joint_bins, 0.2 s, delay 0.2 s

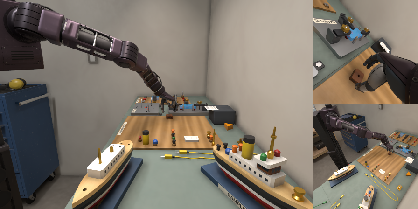R joints 70 33 -103 52 45 -52 91, 630 -309 58, 1 -2 -100, 73 -69 2, 51, tips 13 8 104, 20 71 106, 5 72 106, -9 34 55, -18 33 50. Torso joints 805. Base. Camera -197 -857 357, 77 59 -26, 61 -80 -1

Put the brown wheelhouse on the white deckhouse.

123 123 129 117 128 134 125 119 128 130 128 128 126 128 128 126 128 128 128 128 128 128 128 128 128 128 128
